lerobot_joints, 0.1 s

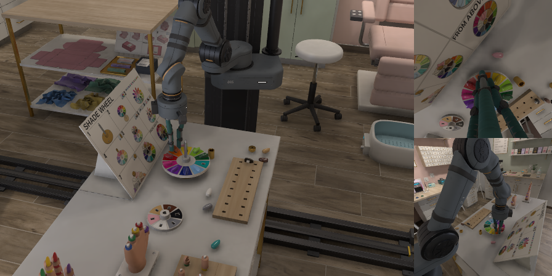R joints 35 -9 29 116 -11 41 74, 486 -242 69, 0 0 -100, -93 37 0, 19. Torso joints 703. Base. Camera 1769 -139 985, -82 1 -57, 1 100 1
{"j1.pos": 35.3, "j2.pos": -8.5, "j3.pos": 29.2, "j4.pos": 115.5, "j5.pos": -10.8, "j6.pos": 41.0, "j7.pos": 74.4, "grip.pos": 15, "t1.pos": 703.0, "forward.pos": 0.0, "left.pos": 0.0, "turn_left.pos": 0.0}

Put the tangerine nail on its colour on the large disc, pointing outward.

{"j1.pos": 35.3, "j2.pos": -8.4, "j3.pos": 30.1, "j4.pos": 115.8, "j5.pos": -10.4, "j6.pos": 39.7, "j7.pos": 74.8, "grip.pos": 0, "t1.pos": 703.0, "forward.pos": 0.0, "left.pos": -0.2, "turn_left.pos": 0.0}
